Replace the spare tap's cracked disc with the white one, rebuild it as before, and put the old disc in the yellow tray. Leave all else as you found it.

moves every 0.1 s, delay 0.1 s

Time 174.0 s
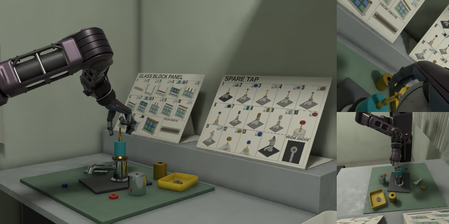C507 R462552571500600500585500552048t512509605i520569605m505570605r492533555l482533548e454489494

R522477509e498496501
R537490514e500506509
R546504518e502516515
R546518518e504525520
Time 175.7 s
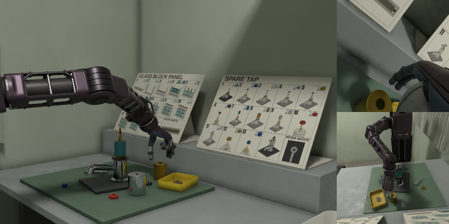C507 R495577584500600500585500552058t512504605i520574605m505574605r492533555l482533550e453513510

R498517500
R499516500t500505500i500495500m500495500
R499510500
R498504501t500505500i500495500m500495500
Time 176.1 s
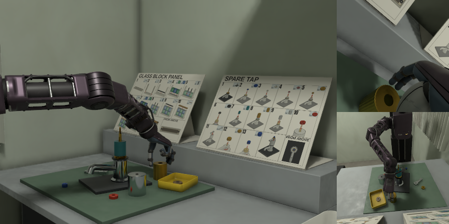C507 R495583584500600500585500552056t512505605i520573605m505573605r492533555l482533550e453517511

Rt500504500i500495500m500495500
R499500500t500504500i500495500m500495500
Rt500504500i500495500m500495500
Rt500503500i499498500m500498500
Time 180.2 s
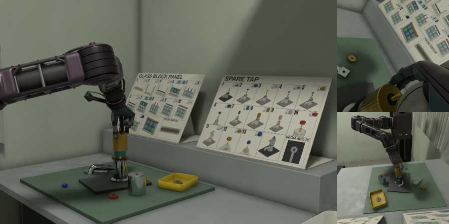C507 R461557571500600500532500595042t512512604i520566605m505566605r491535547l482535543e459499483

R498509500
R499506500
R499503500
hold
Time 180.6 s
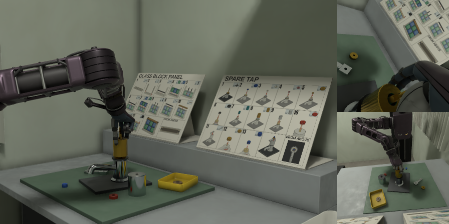C507 R461561571500600500532500595042t512512604i520566605m505566605r491535547l482535543e459501484

hold
R498501500499518500500
R498501500500537500500
R498500500500547499500e494492524
R498500500500547499500t504522495i499488498r500501499
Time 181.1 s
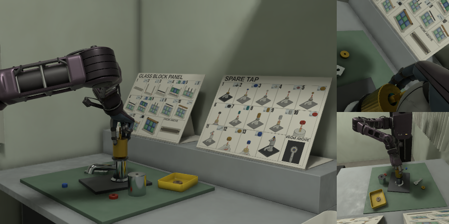C507 R461561571499600500554500584042t512512604i520566605m505566605r491535547l482535543e459500487

R498501500500547500500e486485538
R498501500500545500500e480476541
R498500500499529499500
R498500500499512499500
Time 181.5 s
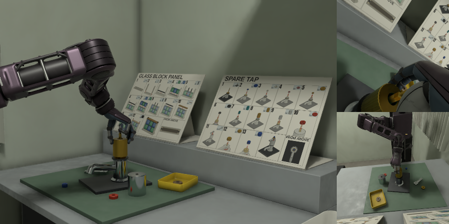C507 R461561571499600501594500533042t512512604i521566605m505566605r491536547l482535543e453494501

R498500500
hold
Rt502516498i499491499m499491499
Rt501505500i500497500m500497500e498496501
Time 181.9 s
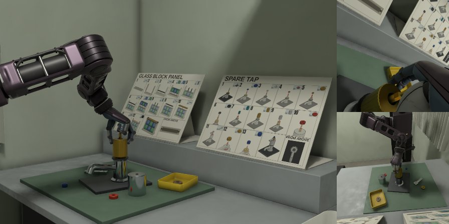C507 R461561571500600500597500523042t513512604i521566605m505566605r491536547l482535542e452493503

R499499502500499500500t500499500i500501500m500501500
R507496508500496500500t500497500i500503500m500503500e498497502
R514494515500493500500t500495500i500505500m500505500e498499503
R514494518500491500500t501489500i500512500m500512500r500499503l500499503
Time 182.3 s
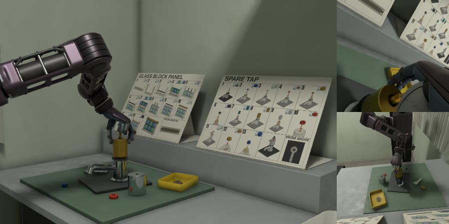C507 R462561572500600500597500526048t511507604i521568605m505568605r491536547l482535542e451492504

R511496518501490500500t501495500
R510497514501490500500i499507500r500498506l500498505
R510498511500490499500r500499503l500499502
R511499508500491499500t498505501
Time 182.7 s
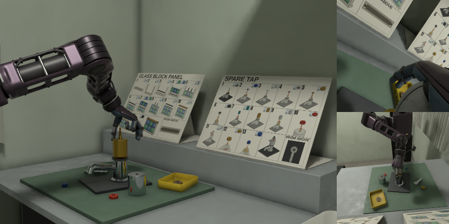C507 R466560579499600500592501538074t515493604i521579606m505579606r492535550l481534546e451493506

R512499505500491500500t495506501r500500502l501500501
R513499501500490500500t494507501
R513499497501490499500t491507501
R510499492501490499500t489505500r500500502l500500501
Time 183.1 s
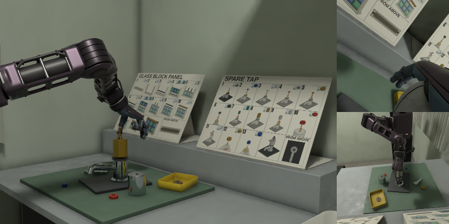C507 R471560583500600500587501550070t520497605i520580606m505580605r492534553l482533548e452495505

R508500489500489499500t487502500l500500501
R504501488500489500500t489497499l500500501
R500500489500490500500t492493498l500500501
R495500489500490500500t496491498e504497485
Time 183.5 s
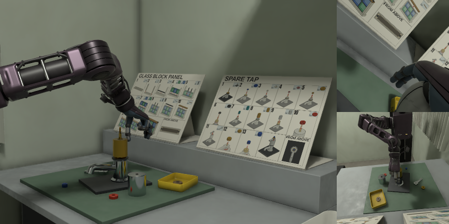C507 R475560579500600500579500562061t510507605i520580606m505580605r492534555l482533549e455496499

R492499490500490499500t498491498
R489499491500490500500t501492499
R488500493500490500500t504493500
R486499495500491500500t506494500
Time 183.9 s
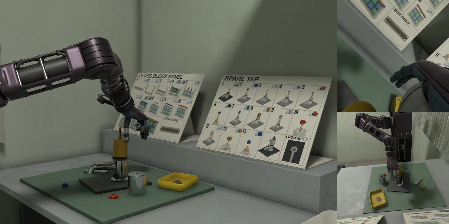C507 R473560575500600500569500572067t505501604i520580606m505580605r492534555l482533549e456495493

R484499498500491500500t506496500
R483499501500490500500t507498500
R484499504500490500500t506500501
R484500507500491500500t506502501
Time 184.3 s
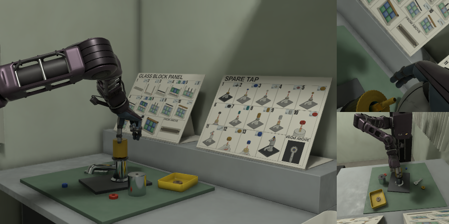C507 R467560574500600500558500581074t509494603i520580606m505580605r492534555l482533549e457495490

R485500509499491500500t506504501
R487500512500491500500t505506501
R490500514500491500500t504507501
R493500514500491500500t502507501
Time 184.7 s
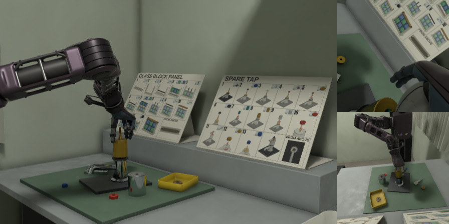C507 R461560577500600500546500589074t514494604i520580606m505580605r492534555l482533549e457496492

R496500515500490500500t500507501
R500500514500490500500t498507501e498503510
R502500513500491500500t497507501e498503510
R506500511500491500500t495506501
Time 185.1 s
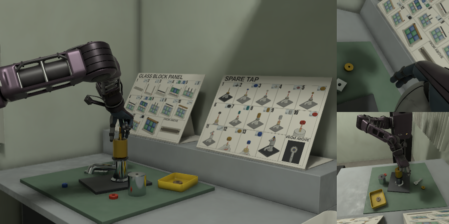C507 R459560583500600500533500594070t518497604i520580606m505580605r492534555l482533549e456497496

R508500509500490500500t494505500
R510500505500490499500t493502500
R510500501500490499500t492500500
R510500497500491500500t492497500
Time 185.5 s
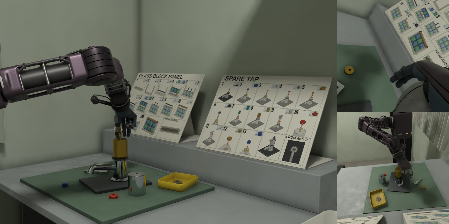C507 R462560587500600500520500598063t517505605i520580606m505580605r492534555l482533549e456501499

R509500494500491500500t494495499
R506500490500490500500t495492499
R504500488500490500500t497490498
R501500486500490500500t499489499
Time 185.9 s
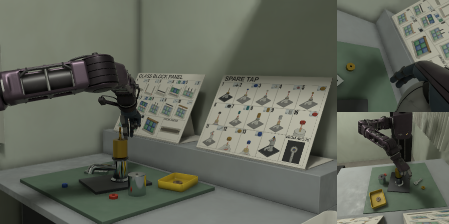C507 R466560586500600500507500600061t509507605i520580606m505580605r492534555l482533549e458505497

R498499486500490500500t502489499
R494500486500491500500t504491499
R492500488500492500500t505493499
R493500492499494500500t506496499
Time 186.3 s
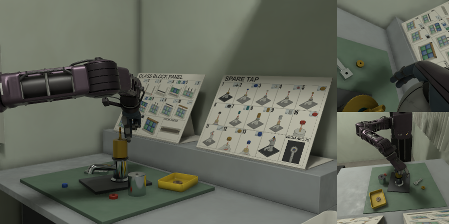C507 R466560580500600501493499600071t507497604i520580606m505580605r492534555l482533549e459508492

Rt507499500
R498499500500500500500t506501500
R498499501t505503501
Rt505504501e499495500
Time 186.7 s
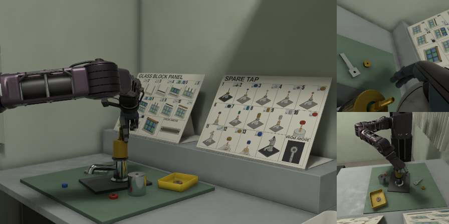C507 R465560578500600500487500599074t511493603i520580606m505580605r492534555l482533549e460508490

Rt505504501
Rt505505501
R497499501t505506501
R493500497t506506501
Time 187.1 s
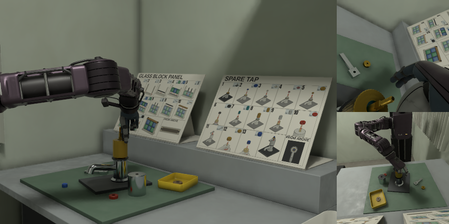C507 R465560578500600500487500599073t511495604i520580606m505580605r492534555l482533549e460507490

R489500494t506507501
R485500494t507507501
R483499497t507508501
R483500502
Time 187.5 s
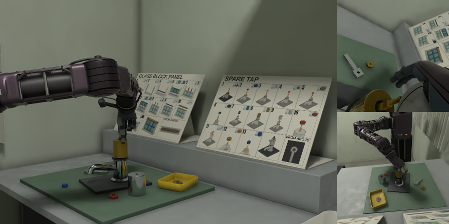C507 R462560575500600500487500599072t512496604i520580606m505580605r492534555l482533549e460506488

R484500506t503509501
R486499510
R489499512t498508501
R493499515t497507501
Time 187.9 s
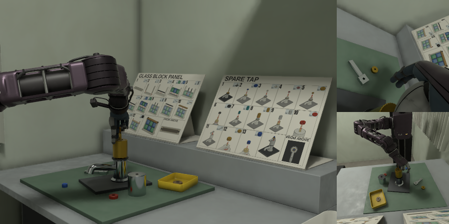C507 R456561577500600500487500599069t518499604i520580606m505580605r492534555l482533549e459505489

R496500516t496506501
R500500516t494504501
R505500514t494501500
R509500511t494499500
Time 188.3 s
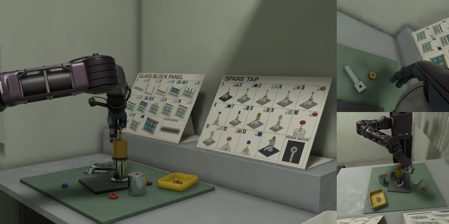C507 R454561583500600500488500599063t517505605i520580606m505580605r492534555l482533549e458505495

R512500508t493497499
R514500505t493495499
R515500501t493494499
R514500496t495492499
